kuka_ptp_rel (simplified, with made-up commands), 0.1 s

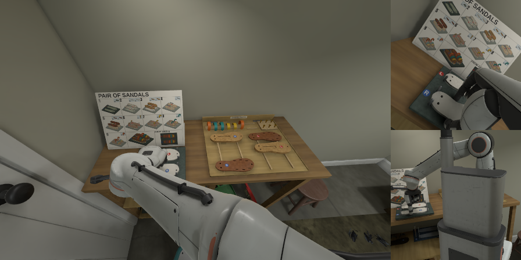R joints -98 2 118 -56 49 68, 67 545 838, -2 3 -100, 68 73 1, 33, tips 21 30 176, 21 104 178, 9 64 89, -14 60 80, -31 60 72. Torso joints 328. Base. Head 43 46. Camera -2 212 1395, 51 47 -72, 68 -73 0

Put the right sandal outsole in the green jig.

GRIP(39.9)
SET_thumb({thumb_x 0.1, thumb_y -1.2, thumb_z -0.2})
SET_index({index_x 0.1, index_y 0.9, index_z -1.1})
